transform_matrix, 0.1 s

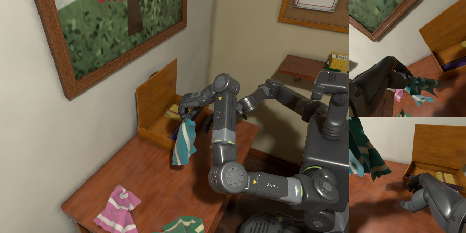R 517 -2 150, 10 57 -81, 99 -3 11, 34, tips 15 22 124, 21 71 125, 4 71 125, -13 72 122, -28 74 109. L 569 160 352, 17 2 -99, -98 -14 -17, 0, tips 15 -39 125, 22 -52 126, 4 -52 126, -13 -47 121, -28 -49 109. Camera 237 894 982, 37 -69 -62, -88 -47 0
right matrix: -0.039 0.994 0.105 0.517 0.820 -0.028 0.571 -0.002 0.571 0.108 -0.814 0.150; gripper: 0.034; thumb: 0.015 0.022 0.124; index: 0.021 0.071 0.125; middle: 0.004 0.071 0.125; ring: -0.013 0.072 0.122; little: -0.028 0.074 0.109
left matrix: 0.143 -0.976 0.166 0.569 -0.990 -0.141 0.023 0.160 0.001 -0.167 -0.986 0.352; gripper: 0.000; thumb: 0.015 -0.039 0.125; index: 0.022 -0.052 0.126; middle: 0.004 -0.052 0.126; ring: -0.013 -0.047 0.121; little: -0.028 -0.049 0.109

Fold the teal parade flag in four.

right matrix: 0.062 0.987 0.145 0.511 0.748 -0.142 0.648 0.012 0.661 0.068 -0.748 0.153; gripper: 0.033; little: -0.028 0.073 0.109
left matrix: 0.142 -0.976 0.166 0.569 -0.990 -0.140 0.023 0.161 0.001 -0.168 -0.986 0.352; thumb: 0.017 -0.064 0.114; index: 0.019 -0.035 0.119; middle: 0.005 -0.044 0.122
